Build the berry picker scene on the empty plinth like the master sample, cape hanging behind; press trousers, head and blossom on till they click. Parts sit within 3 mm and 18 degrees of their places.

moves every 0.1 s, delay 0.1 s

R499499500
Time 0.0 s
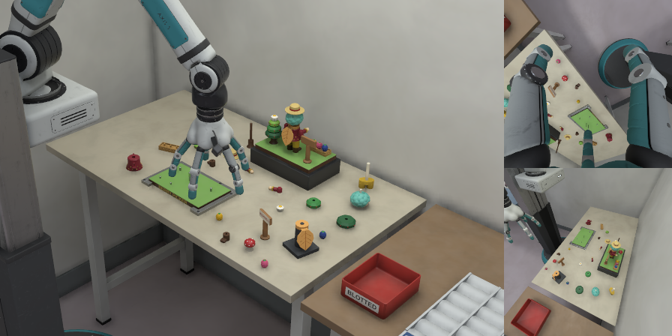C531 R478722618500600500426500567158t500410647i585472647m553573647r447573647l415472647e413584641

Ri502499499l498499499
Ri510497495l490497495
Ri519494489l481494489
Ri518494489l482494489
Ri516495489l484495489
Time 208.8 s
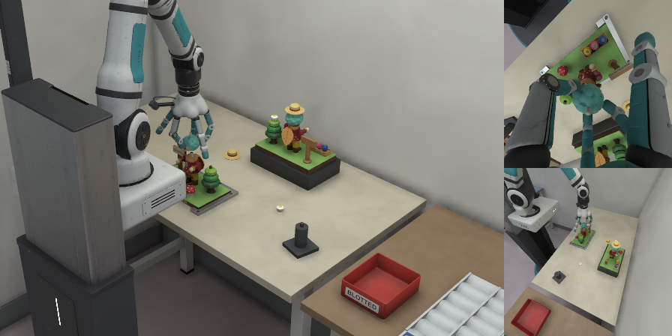C531 R458754717500600500569500572050t500468646i600467640m519527646r480526647l403468642e435615653

R500499499500500500500
hold
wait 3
R501499498
hold
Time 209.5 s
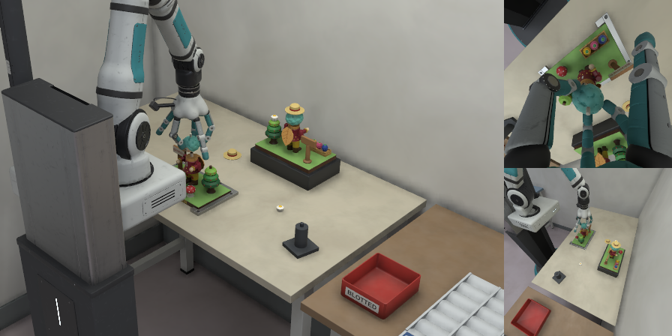C531 R458754717500600500569500572050t500468646i600467640m519527646r480526647l403468642e436615653

R501499498
hold
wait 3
R500500498
hold
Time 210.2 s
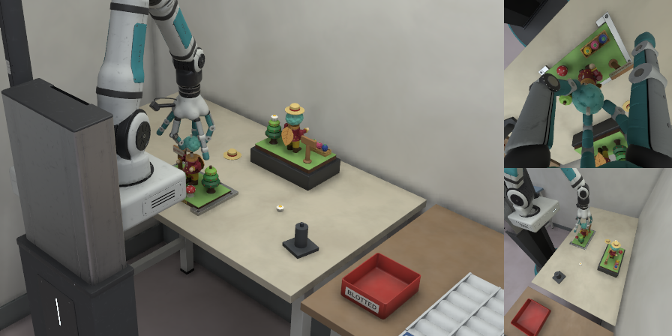C531 R458754717500600500569500572050t500468646i600467640m519527646r480526647l403468642e436615653

R500500498
R500501499
R500502499
R500502499
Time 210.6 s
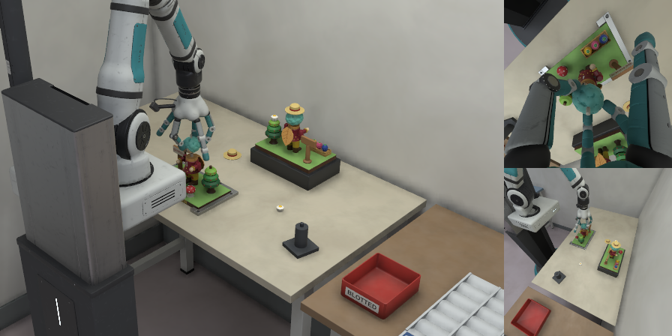C531 R458755716500600500569500572050t500468646i600467640m519527646r480526647l403468642e436615654

hold
R500501499r509488495
R500502499
R500502499
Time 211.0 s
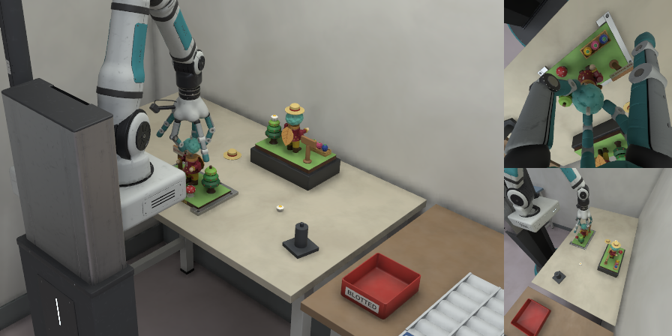C531 R458756716500600500569500572050t500468646i600467640m519527646r480526647l403468642e436615655

R500503499
R500505499
R500505499
R500498499
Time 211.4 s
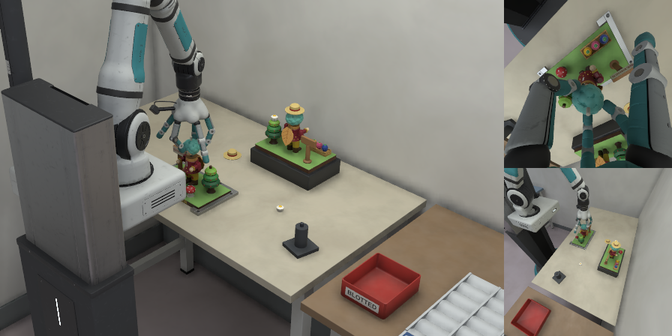C531 R458757716500600500569500572050t500468646i600467640m519527646r480527647l403468642e436616655

hold
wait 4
R500500499t500525488i501500499m487480489r515480489l499500499
R500503499t500535479m482473482r520472482
R500505499t500535478i499500500r520472481l501500500
